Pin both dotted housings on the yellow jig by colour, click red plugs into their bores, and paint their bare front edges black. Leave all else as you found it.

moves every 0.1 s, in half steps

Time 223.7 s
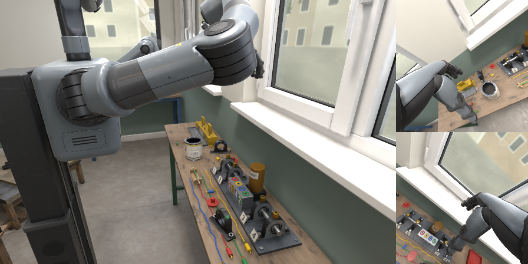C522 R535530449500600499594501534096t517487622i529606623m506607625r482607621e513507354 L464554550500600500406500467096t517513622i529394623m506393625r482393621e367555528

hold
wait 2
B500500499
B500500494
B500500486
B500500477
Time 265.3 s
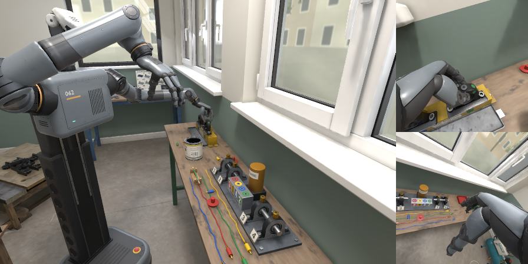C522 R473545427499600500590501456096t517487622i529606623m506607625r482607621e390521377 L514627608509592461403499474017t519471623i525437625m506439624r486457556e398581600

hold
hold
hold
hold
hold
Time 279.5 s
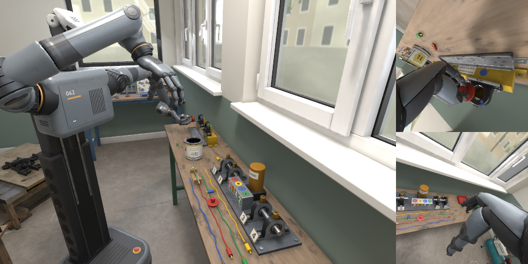C522 R473545427499600500590501457096t517487622i529606623m506607625r482607621e390522376 L483637644597500526480436574009t517466623i525439624m506442625r487458556e422545602

L526520508
L514508502
L506502500500500500500
hold
hold
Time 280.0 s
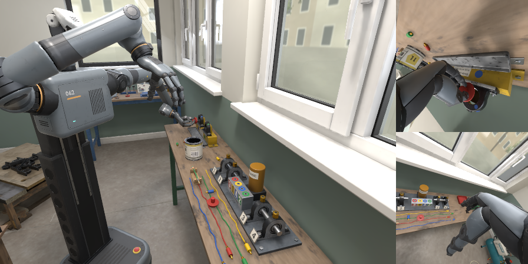C522 R473545427499600500590501457096t517487622i529606623m506607625r482607621e390522377 L487640645597500526480436574009t517466623i525439624m506442625r487458556e422549602

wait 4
L498498502
hold
hold
hold
L502500500
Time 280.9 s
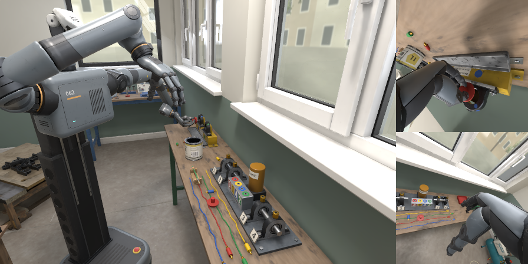C522 R473545427499600500590501457096t517487622i529606623m506607625r482607621e390522377 L486640645597500526480436574009t517466623i525439624m506442625r487458556e422549602

L506498502
L508496506500502500500
L508496506
L508496506
L510496504
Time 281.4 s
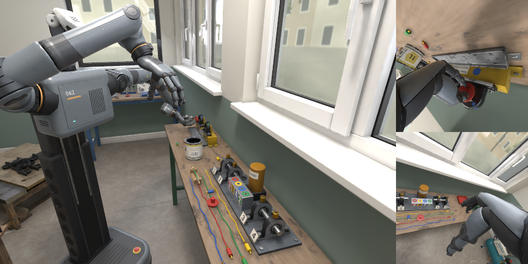C522 R473545427499600500590501457096t517487622i529606623m506607625r482607621e390522377 L489639647597500525481436574009t517466623i525439624m506442625r487458556e423550602

L510498502
L510500502
L510500502
L512500502
L512500502
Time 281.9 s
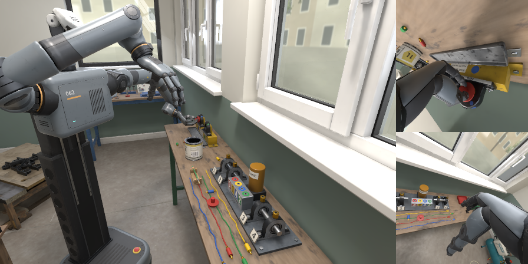C522 R473545427499600500590501457096t517487622i529606623m506607625r482607621e390522377 L492639647597500525481436574009t517466623i525439624m506442625r487458556e423551602

L510498502
L510498504
L512498504
L514498504
L512498504
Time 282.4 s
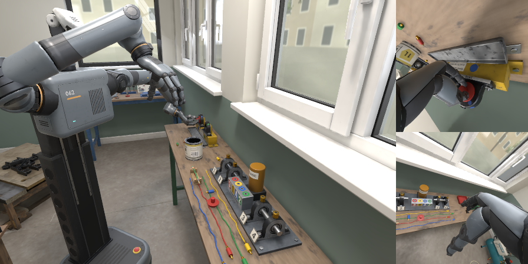C522 R473545427499600500590501457096t517487622i529606623m506607625r482607621e390522377 L494639648597500525481436574009t517466623i525439624m506442625r487458556e424553602

L514498504
L518498504
L522498506
L526498506500500498500
L530498508
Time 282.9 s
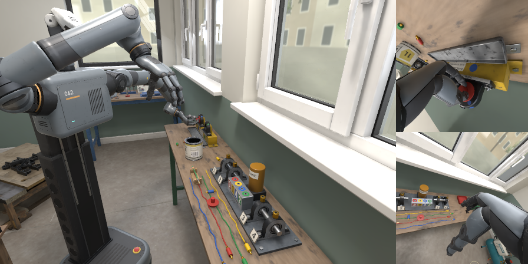C522 R472545427500600500590500457096t517487622i529606623m506607625r482607621e390522377 L494639648597500525481436574009t517466623i525439624m506442624r487458556e424554602

R506502502 L536498508
L538498510
R512502506 L506506504500500500500 B500500500
hold
hold
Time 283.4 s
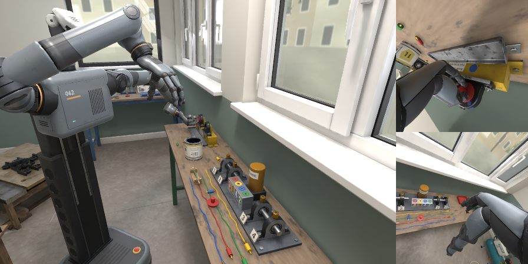C522 R473545427499600500590501457096t517487622i529606623m506607625r482607621e390521377 L494639648597500524482436574009t517467623i525440624m506443624r487458556e423554602

hold
hold
hold
R504502502 L500504500
R504502502 L490504498
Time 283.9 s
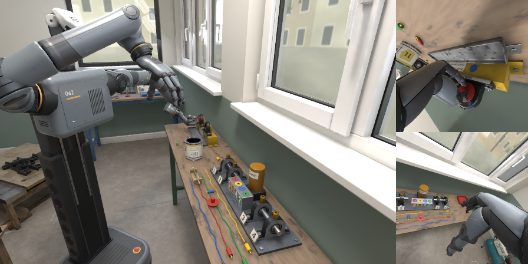C522 R473545427499600500590501457096t517487622i529606623m506607625r482607621e390522377 L494639648597500524481436574009t517467623i525440624m506443625r487458556e423554602

L490504498
L490504500
R498498500
hold
Lt501490498i500504499m500505498r500499500
L494504500t500497499i500502499m500502499r500499500
Lt500501500i500499500m500499500r500501500
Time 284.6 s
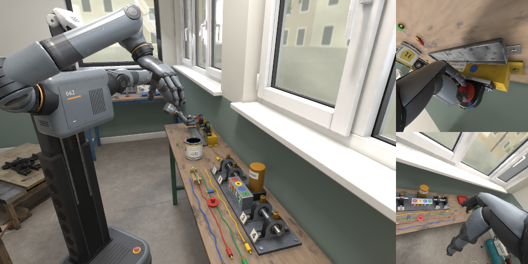C522 R474545427499600500590501457096t517487622i529606623m506607625r482607621e390521377 L494639648597500524481436574010t517467623i525439624m506442625r486457556e423553602

Li500499500m500499500r500501500
R498500500 L496504500t500502500i500498500m500498500
Lt500502500i500498500m500498500
L496504500t500506500i501494500m500493499r500500502
L486502498t500507500i501493500m500488499r500501505
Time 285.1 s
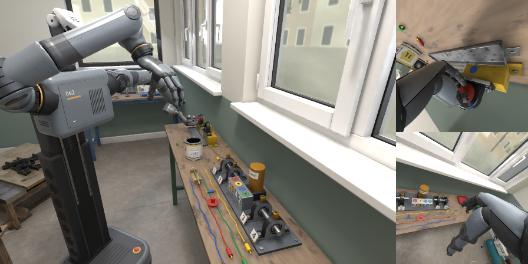C522 R473545427499600500590501457096t517487622i529606623m506607625r482607621e390522377 L493640648597500525481436574017t517471623i525436624m506438625r487458557e423553602

L474500494m500489499r500501507
L468498492m500495500r500502506
L470498490r500501505
L478498492m500502500
L488500496r500500502
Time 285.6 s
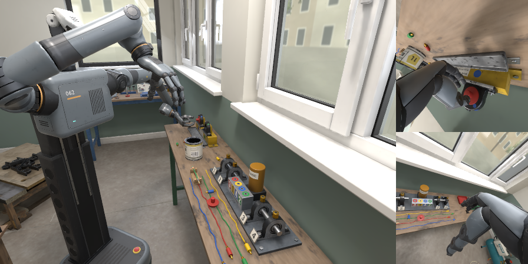C522 R473545427499600500590501457096t517487622i529606623m506607625r482607621e390522377 L486640646597501525481436574030t517476623i526430624m506429625r487460565e422550603

R500500500
Lr500500501
L498500500
hold
hold
R500500500
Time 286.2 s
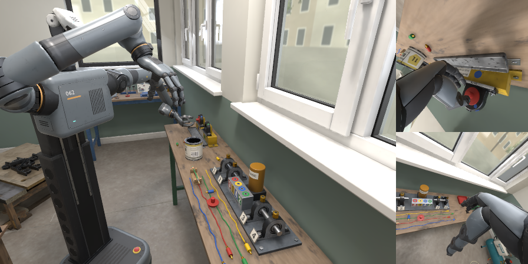C522 R473545427499600500590501457096t517487622i529606623m506607625r482607621e390522377 L485640646597500525481436574030t517477623i526430624m506430624r487460567e422550603

L498492494498498498500t500501500i500498500m500499500
L494480482496494492500
L496468456494484482500
L499462420488474470500t500501500m500499500
L503462394484466466500
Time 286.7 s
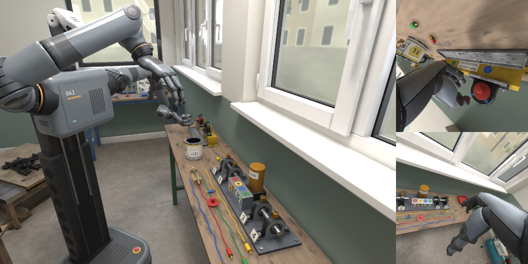C522 R473545428499600500590501457096t517487622i529606623m506607625r482607621e390522377 L484633636593489536464444574032t517477623i526428624m506429625r487460567e422542602

L507466382484462470500
L513472378484462476500
L515476374480462482500
L515476372478464488500
L515478372478466494500
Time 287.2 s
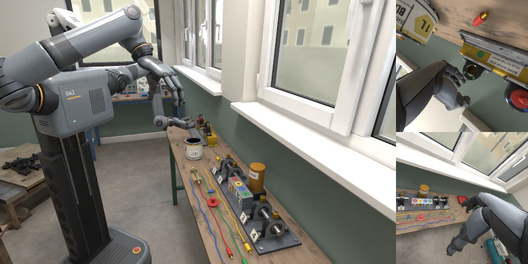C522 R473545427499600500590501457096t517487622i529606623m506607625r482607621e390522377 L488625604569481570429466562033t516478623i526428624m506428625r487460567e425537600

L515480372476468498500
L515480372474468502500
L517482372474472506500
L519484374472476510500e524570486
L519486374470478514500e530576478
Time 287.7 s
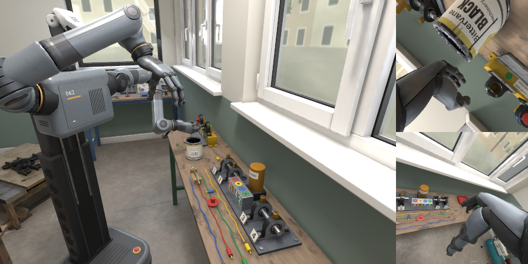C522 R473545427499600500590501457096t517487622i529606623m506607625r482607621e390521377 L492621570546503589414476545033t516478623i526428624m506428625r487460567e429551599

L517486376470482516500
L517488376468484518500
L517488378466488520500
L519490380466492522500
L519492378466496524500e543560434
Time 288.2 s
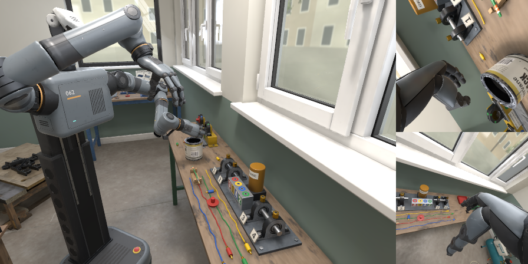C522 R473545427499600500590501457096t517487622i529606623m506607625r482607621e390521377 L497618535530538588412474541033t516478623i526428624m506428625r487460567e439574587

L517494378464500524500e543548430
L519496380464504524500
L519500382464508526500
L517502384462510526500
L517504386462514524500
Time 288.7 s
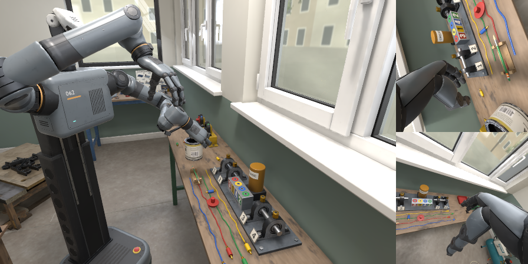C522 R473545427499600500590501457096t517487622i529606623m506607625r482607621e390522377 L502619502520570568421470554033t516478623i526428624m506428625r487460567e449585568

L519508384462518524500
L519514388462520524500
L519518390460522524500
L519524394460524522500
L519532396460526520500
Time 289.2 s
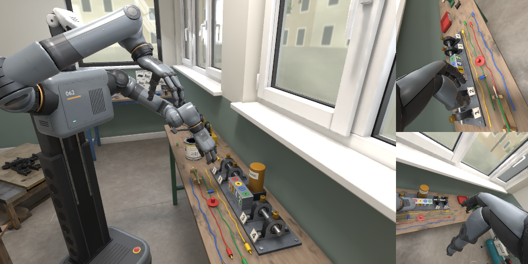C522 R473545427499600500590501457096t517487622i529606623m506607625r482607621e390522377 L507624469511593535441478577033t516478623i526428624m506428625r487460567e453590552

L519544402460528518500
L519554408460530518500
L517564426466528516500
L513568450476520510500
L508560472486510504500
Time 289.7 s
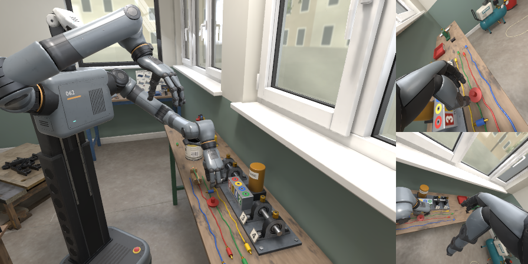C522 R474545427499600500590501457096t517487622i529606623m506607625r482607621e390522377 L512638444500600503465497593033t516478623i526428624m506428625r487460567e453594539

L502544490
L500526502498500498500
L500514504
hold
L502502502500500500500
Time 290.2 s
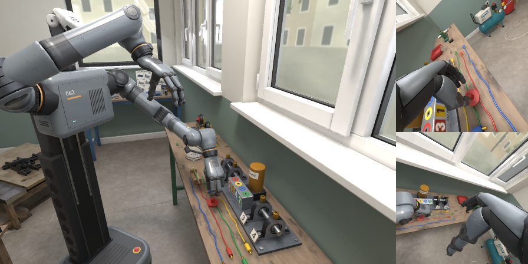C522 R473545427499600500590501457096t517487622i529606623m506607625r482607621e390522377 L512645443500600500466500594033t516478623i526428624m506428625r487460567e452595537

hold
hold
hold
L502518506
L506536510
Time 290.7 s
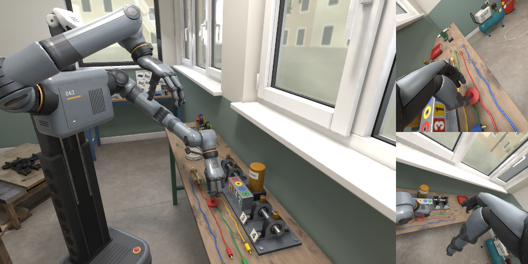C522 R473545427499600500590501457096t517487622i529606623m506607625r482607621e390522377 L512648444500600500466500594033t516478623i526428624m506428625r487460567e452596537

L504542506
L502538502t500497500i500501500m500503500
L500530500t500495500i500504500m500505500
L498520500m500505500
L498512500t500496500m500505500
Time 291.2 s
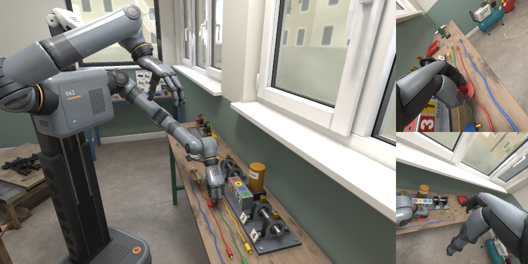C522 R473545427499600500590501457096t517487622i529606623m506607625r482607621e390522377 L513656444500600500466500594025t517474623i525432624m506433625r487460567e450597536

Lt500497500i500503500m500505500
Lt500497500i500503500m500505500
Lt500497500i500503500m500505500
Lt500496500i500503500m500505500
Lt500496500i500503500m500505500
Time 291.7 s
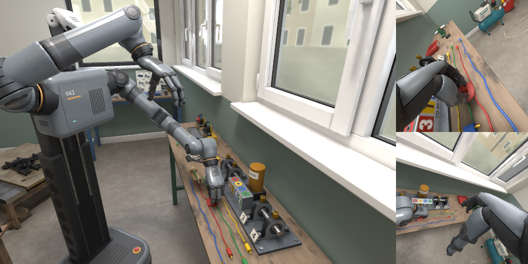C522 R473545427499600500590501457096t517487622i529606623m506607625r482607621e390522377 L513656444500600500466500594015t517469623i525436624m506440625r487460567e450598536

Lt500496500i500503500m500505500
Lt500501500i500504501m500500499
Lm500500499
Li500505500
Li499507500
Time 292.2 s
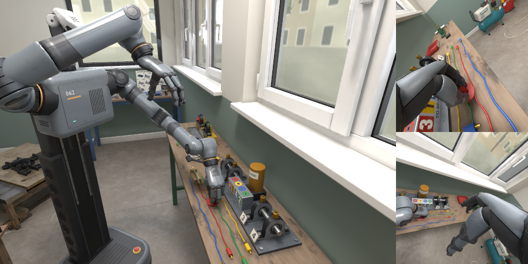C522 R473545427499600500590501457096t517487622i529606623m506607625r482607621e390522377 L513656444500600500466500594013t517470624i525441625m506441624r487460567e450597536

Lt500498500i500502499
L500486500t501493498i500502498m500502499r500500499
L500464500t501491498i500502498r500500497
L486432504t501491498i500503499m500503499
L460402512i500505499r500500497
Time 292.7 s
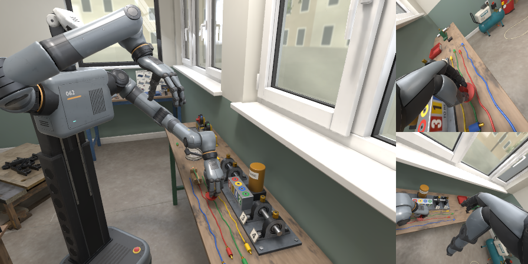C522 R474545427499600500590501457096t517487622i529606623m506607625r482607621e390522377 L511646445500600500466500594011t517468623i525440625m506441624r487460564e451597539

L444396519t501491498i499506499m500504499r500500497e501490556
L442410519t501490497i499507498m500505498r500500497
L456436516t501489497r500500497
L474460508t501487496i499508497m500506497r500500497
L486478504
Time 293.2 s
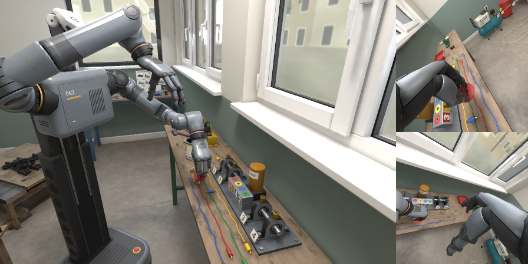C522 R473545427499600500590501457096t517487622i529606623m506607625r482607621e390522377 L499627449500600500466500594010t516468623i525442625m506442624r487460559e450595549

Lt502489497i499506498m500505498r500499498
L498496500500500500500t502491498m500503499r500499498
hold
Li500505498r500499499
hold
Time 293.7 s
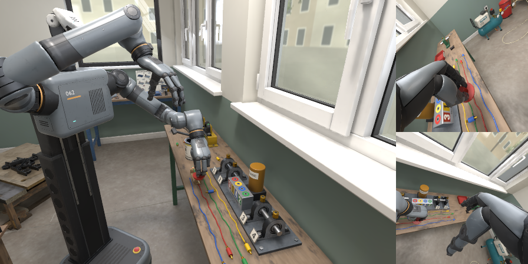C522 R473545427499600500590501457096t517487622i529606623m506607625r482607621e390522377 L498626449500600500466500594010t517468624i525441625m506442624r487459557e450595550

hold
Lm500504498r500499499
hold
B500500508
B500500521
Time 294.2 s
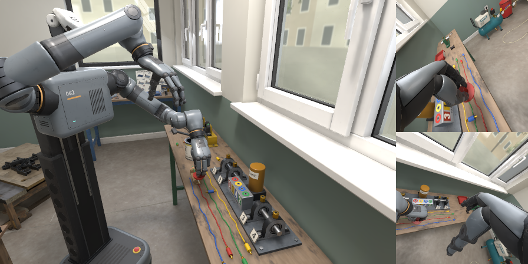C522 R474545429499600500591501458096t517487622i529606623m506607625r482607621e391522377 L499626450500600500465500594010t517468624i525441625m506442624r486458556e450595550

R502500502 B500500538
L502500506 B500500552
R502500508 B500500562
B500500568
L500500502 B500500570
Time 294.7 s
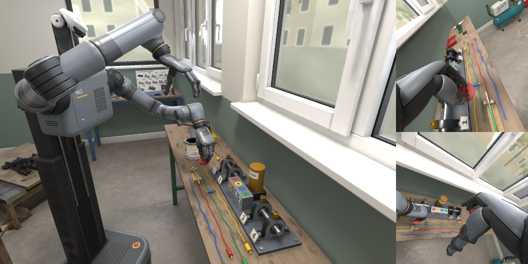C522 R484545453499600500597501476096t517487622i529606623m506607625r482607621e413522386 L505626479500600500448500585010t517468624i525441625m506442624r486458556e437595568

R498498500 B500500571
B500500569
B500500563
B500500553
B500500539
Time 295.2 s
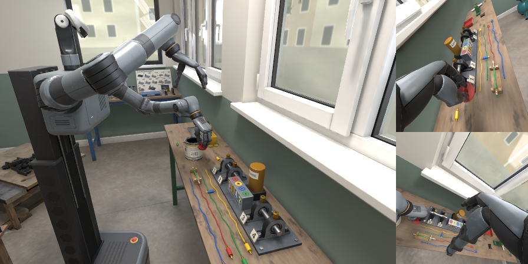C522 R490545489499600499600501502096t517487622i529606623m506607625r482607621e438521404 L503626519500600500427500569010t517468624i525441625m506442624r486458556e416595586

R498500494 L498498496 B500500525
L498498494 B500500510
R500500492 L500498492
hold
hold
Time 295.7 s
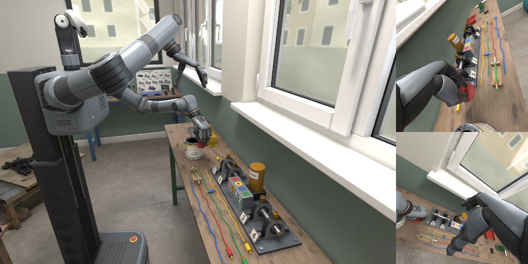C522 R490545491499600500600501505096t517487622i529606623m506607625r482607621e441522408 L502626522500600500425500566010t517468624i525441625m506442624r486458556e412595588

hold
L500500502
hold
hold
L498482502506504498500
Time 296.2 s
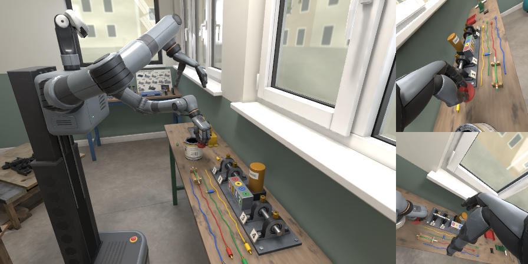C522 R490545492499600500600501505096t517487622i529606623m506607625r482607621e441522407 L502626522500600500425500567010t517468624i525441625m506442624r486458556e412595588

L498462510512512496500
L494454528526524494500
L490454544540536490500
L487464556546542489500
L485476564548544491500t501489496i500506498m500505498
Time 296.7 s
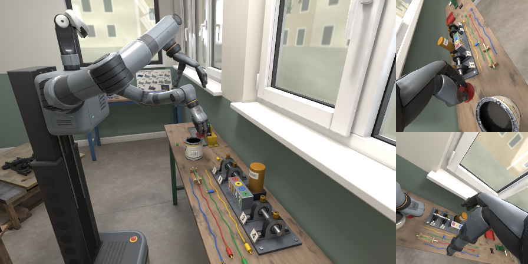C522 R490545492499600500600501505096t517487622i529606623m506607625r482607621e441522407 L500615534513594531447480583010t517468624i525441625m506442624r486458556e416585594

L485486572550544489500t501487496i499507498
L485496574548544489500
L483502576548542489500
L483506578550542489500
L485512580550542489500m500506497
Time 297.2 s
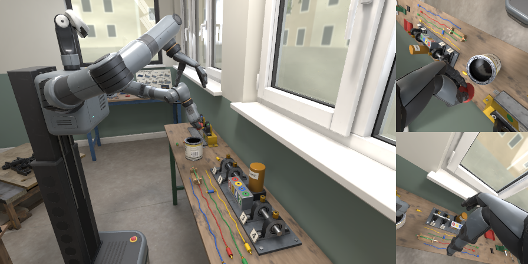C522 R490545492499600500600501505096t517487622i529606623m506607625r482607621e441522408 L497614557542569559478444580010t516468623i525441625m506442624r486458556e410574605

L487516580548542491500
L487520580546542491500t501492498i500505498m500504498
L487524582546542489500
L487528584548542489500t501491498
L489532584548544489500
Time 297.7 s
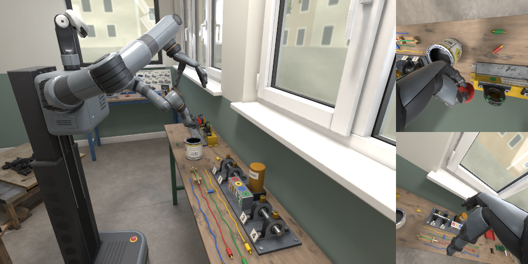C522 R490545492499600500600501505096t517487622i529606623m506607625r482607621e441522408 L494619579572535560499414552010t516468623i525441625m506442624r486458556e396565615

L493536584548542489500
L495542586548542489500
L499550582546542489500
L503554576544540488500t501489497i500506499m500505498
L505556560538534490500t501490497i500505499m500504498
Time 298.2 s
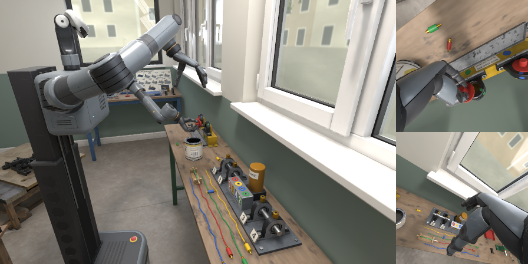C522 R490545492499600500600501505096t517487622i529606623m506607625r482607621e441522407 L494631601593505535502400510010t516468624i525441625m506442624r486458556e385561619

L510552542528524492500t501489497i500506498m500505498
L510540524516514496500t501488497i499507498
L508526510t501489497i500506498
L504514502t501491497
L502506500i500505498m500504498
